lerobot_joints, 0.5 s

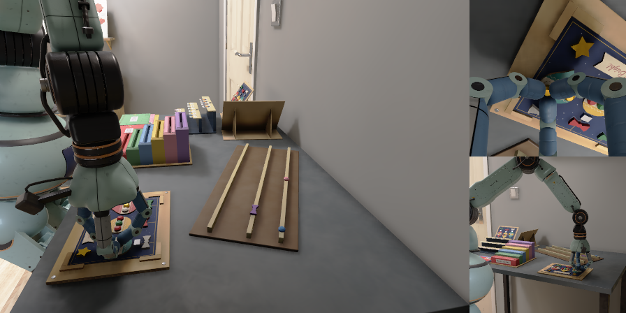R joints 59 42 97 13 37 -160, 242 -459 22, 0 0 -100, -2 100 0, 6, tips 0 -11 133, 9 5 133, -10 6 132. Torso joints 257. Base. Camera 349 -848 336, 18 90 -40, 98 -19 2
{"j1.pos": 59.3, "j2.pos": 42.2, "j3.pos": 97.1, "j4.pos": 12.5, "j5.pos": 36.9, "j6.pos": -160.0, "grip.pos": 4, "thumb_x.pos": 0.0, "thumb_y.pos": -11.4, "thumb_z.pos": 132.6, "index_x.pos": 9.3, "index_y.pos": 5.2, "index_z.pos": 132.7, "middle_x.pos": -9.6, "middle_y.pos": 5.8, "middle_z.pos": 132.2, "t1.pos": 256.8, "forward.pos": 0.0, "left.pos": 0.0, "turn_left.pos": 0.0}

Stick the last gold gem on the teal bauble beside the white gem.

{"j1.pos": 59.0, "j2.pos": 43.9, "j3.pos": 96.8, "j4.pos": 13.0, "j5.pos": 35.4, "j6.pos": -160.3, "grip.pos": 0, "thumb_x.pos": 0.0, "thumb_y.pos": -6.0, "thumb_z.pos": 128.1, "index_x.pos": 3.9, "index_y.pos": 1.2, "index_z.pos": 128.2, "middle_x.pos": -3.8, "middle_y.pos": 0.6, "middle_z.pos": 127.2, "t1.pos": 256.7, "forward.pos": -0.2, "left.pos": -0.1, "turn_left.pos": 0.0}
